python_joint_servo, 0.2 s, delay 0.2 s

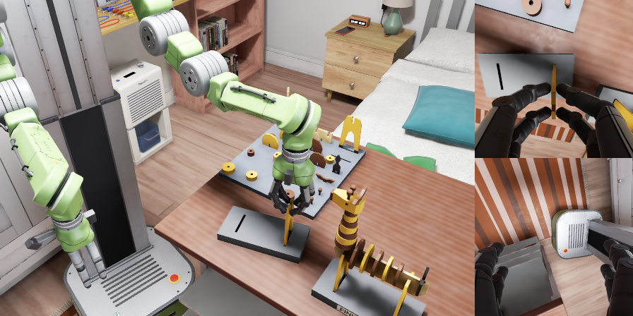R joints 3 -32 86 34 136 126 -47, 397 -193 89, -23 0 -97, -97 1 23, 126, tips 18 -74 147, 18 74 147, -18 74 147, -18 -74 147. L joints 3 30 28 42 42 -123 -113, 633 253 138, 0 -2 -100, 89 46 -1, 5, tips 18 10 147, 18 -11 147, -18 -10 147, -18 11 146. Torso joints 821. Base. Camera 1124 -289 855, -62 48 -62, 63 77 -3
right.servo_j([0.057, -0.559, 1.503, 0.589, 2.377, 2.197, -0.827])
right.gripper.move(0.126)
right.move_thumb(0.018, -0.074, 0.147)
right.move_index(0.018, 0.074, 0.147)
right.move_middle(-0.018, 0.074, 0.147)
right.move_ring(-0.018, -0.074, 0.147)
left.servo_j([0.060, 0.522, 0.480, 0.727, 0.737, -2.145, -1.976])
left.gripper.move(0.005)
left.move_thumb(0.018, 0.010, 0.147)
left.move_index(0.018, -0.011, 0.147)
left.move_middle(-0.018, -0.010, 0.147)
left.move_ring(-0.018, 0.011, 0.146)
torso.move(0.821)
base.move(0.000, 0.000, 0.000)

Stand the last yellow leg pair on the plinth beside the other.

right.servo_j([0.057, -0.560, 1.504, 0.589, 2.378, 2.197, -0.827])
right.move_ring(-0.018, -0.073, 0.147)
left.servo_j([0.065, 0.497, 0.576, 0.726, 0.806, -2.257, -1.908])
left.gripper.move(0.014)
left.move_thumb(0.018, 0.016, 0.147)
left.move_index(0.018, -0.015, 0.147)
left.move_middle(-0.018, -0.015, 0.147)
left.move_ring(-0.018, 0.016, 0.146)
